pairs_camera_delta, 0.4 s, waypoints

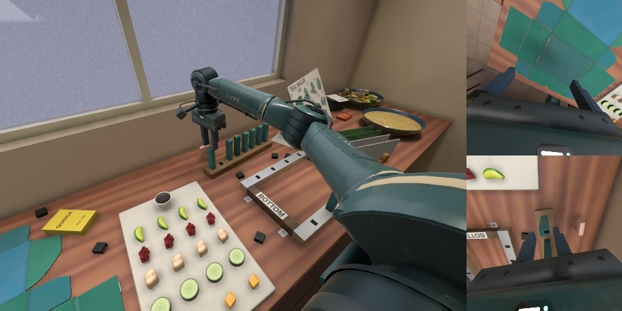R -77 -38 656, 1 81 59, -73 -40 55, 35. L -521 271 90, 0 81 59, 58 -48 65, 110. Base. Camera 489, 0 -81 -59

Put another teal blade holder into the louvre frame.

R: position x=+0 y=+40 z=+30 rotation rx=+0.0 ry=-0.2 rz=+0.4 | L: position x=+0 y=+0 z=+0
